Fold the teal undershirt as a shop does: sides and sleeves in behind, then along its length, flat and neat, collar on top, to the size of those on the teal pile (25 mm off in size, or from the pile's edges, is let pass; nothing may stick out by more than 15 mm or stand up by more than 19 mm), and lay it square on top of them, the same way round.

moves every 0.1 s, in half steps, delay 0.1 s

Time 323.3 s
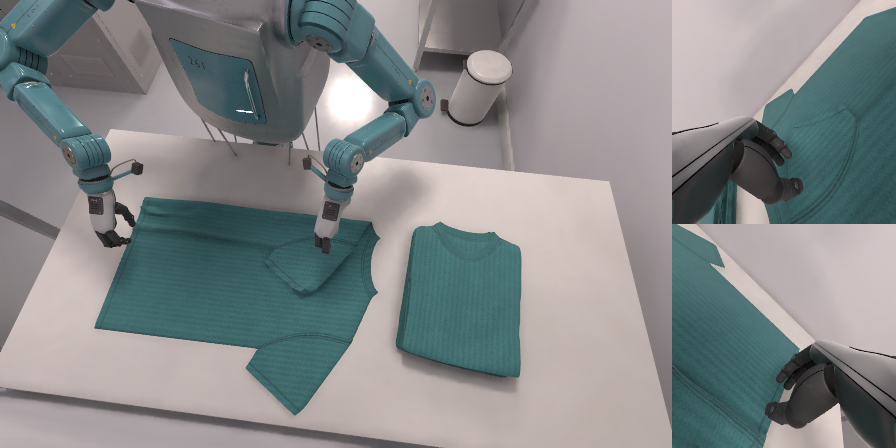C567 R367691326500600500488500401030t515524624i521569625m504570625e321627404 L495688319500600500525500597031t515476624i521430625m504430625e549655395

R492456463 L484464417500516500500
R491458456 L486464414498516501500
R490462453 L486466414498514501500
R491464448 L484468415498514501500
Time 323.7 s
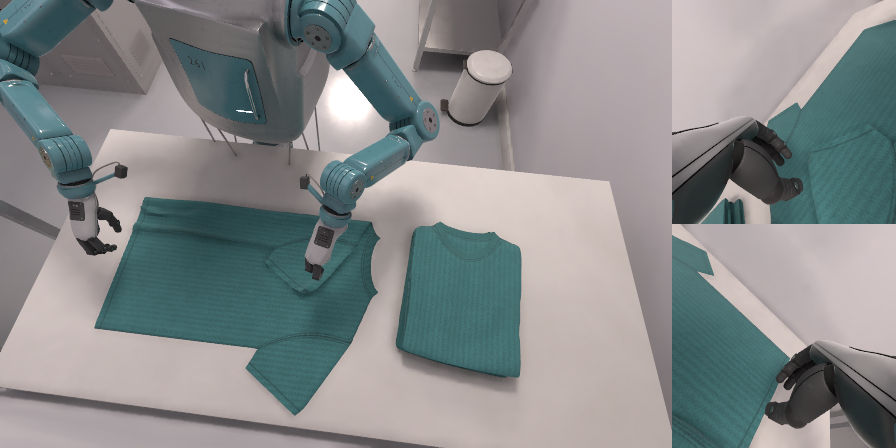C567 R365683317501600500488500401030t515524624i521569625m504570625e323623399 L491680301500600500536500593031t515476624i521430625m504430625e546652375

R488466445 L484472417500514500500
R489472443 L485476419500514500500
R489476443 L487480424498512501500
R490480446e523482467 L487484431498512501500
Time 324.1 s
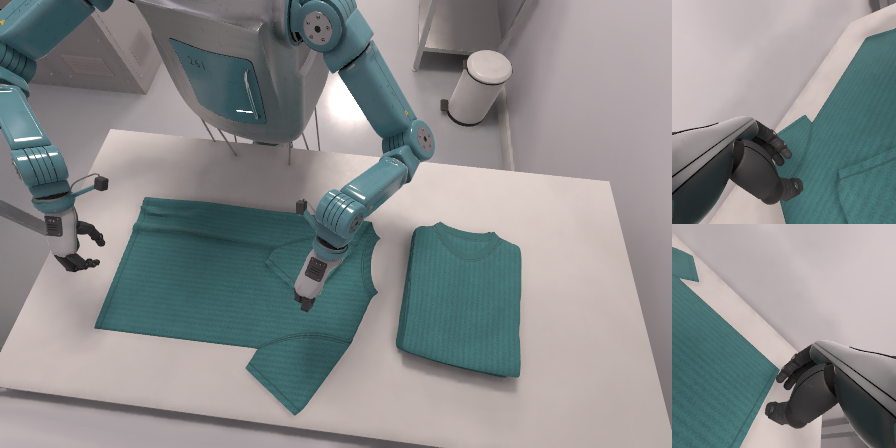C567 R362677305501600500488500401030t515524624i521569625m504570625e327620392 L488675284501600501545499589031t515476624i521430625m504430625e540648360

R490484451 L487488437498510501500
R491488455 L490492444498508501500
R491492461 L491494455498506501500
R493492468 L492496465498506501500
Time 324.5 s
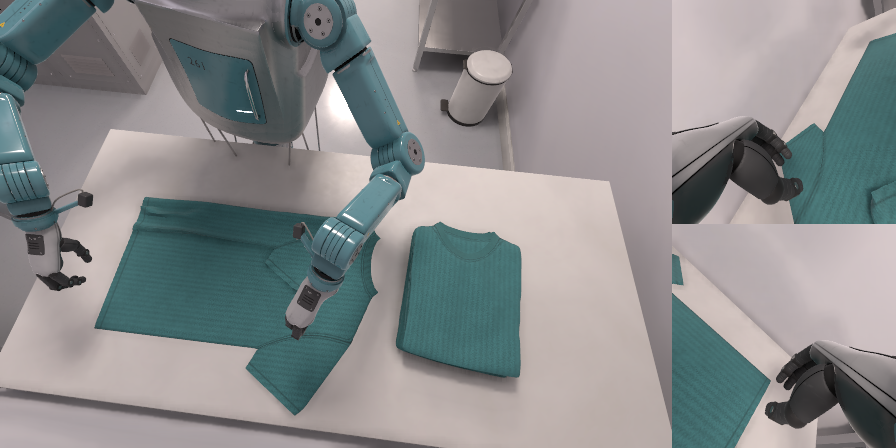C567 R360674296501600500488500401030t515524624i521569625m504570625e332618386 L485673272500600500551500586031t515476624i521430625m504430625e533646351

R496496482 L495498480
L500500494
L502498499500500500500
hold
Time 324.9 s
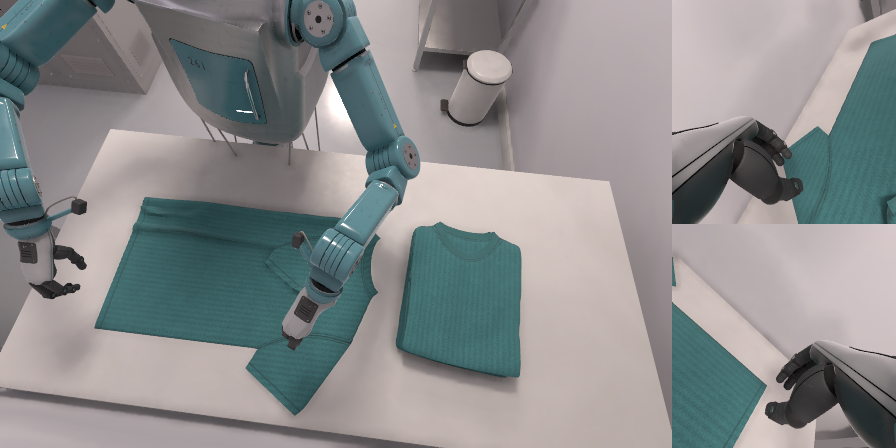C567 R359673293501600500488500401030t515524624i521569625m504570625e333617385 L485673269500600500552500585031t515476624i521430625m504430625e531645349

L500500500
L500502500
R500510500e503524501 L500510500e502508499
R502526499e504556501 L500526500e503522497
R502544499e504580501 L499544498e505536496
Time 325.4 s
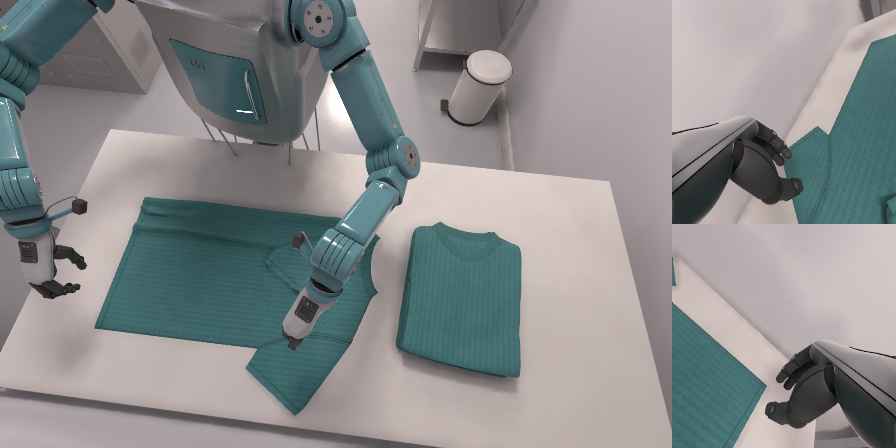C567 R359675293501600500488500401030t515524624i521569625m504570625e334623385 L485675269500600500552500585031t515476624i521430625m504430625e532647349

R499554498e506588500 L499554498e506544498
R497554499501500502500e506584500 L500554500500500500500e506544498
R500546500e504572499 L500544500e505542496
R500540500e499564498 L500540500e505540496
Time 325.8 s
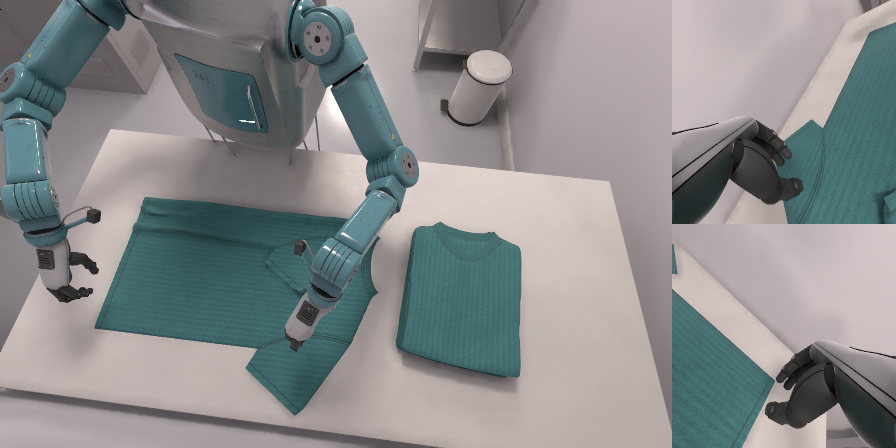C567 R359686293500600500488500401030t515524624i521569625m504570625e335640385 L484686269500600500552500585031t515476624i521430625m504430625e533657348

R500540500e499564498 L500540500e507540496
R500542500e501568497 L500542500e507540496
R500540500e504570499 L500540500e507540496
R500534500e506568498 L500534500e509538495
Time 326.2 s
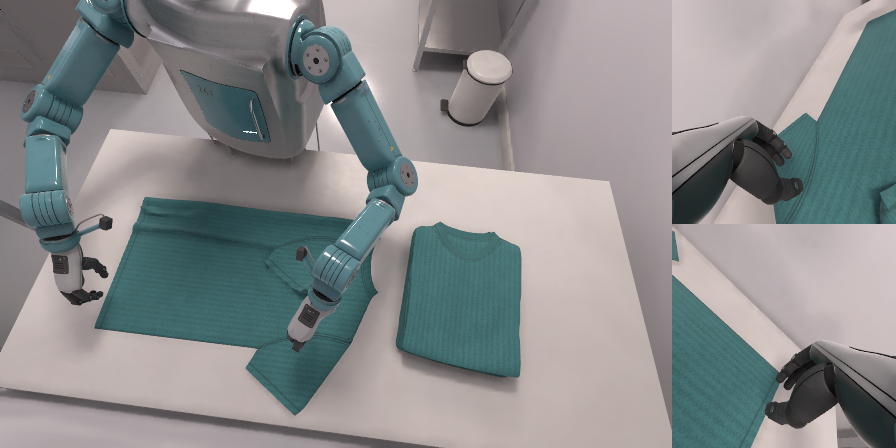C567 R359694293500600500488500401030t515524624i521569625m504570625e335651385 L484693269500600500552500585031t515476624i521430625m504430625e534663348

R500522500e505564496 L501522502e510532492
R502506499e508542497 Le509516495
hold
R501498502
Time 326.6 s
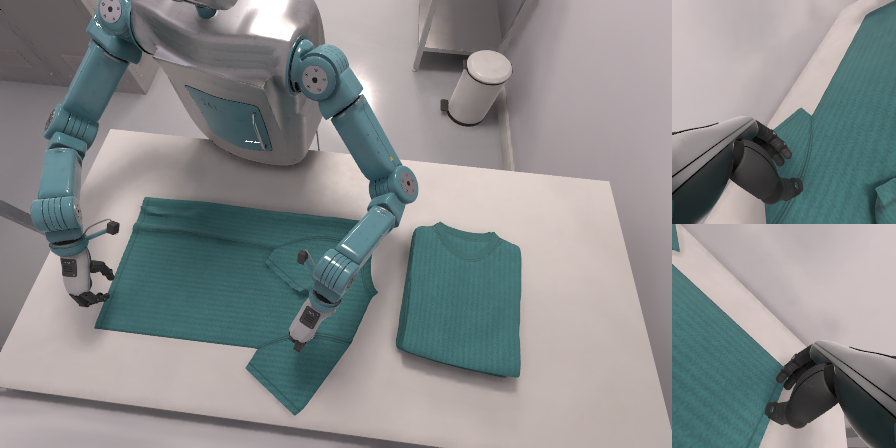C567 R360698293500600500488500401030t515524624i521569625m504570625e336664384 L485698269500600500552500585031t515476624i521430625m504430625e536669346

R499504503500500500500
hold
R499500498 L499502498m500501500
R499500492t501505500i500498500m500499500 L498500488t500496499i500502499m500502499
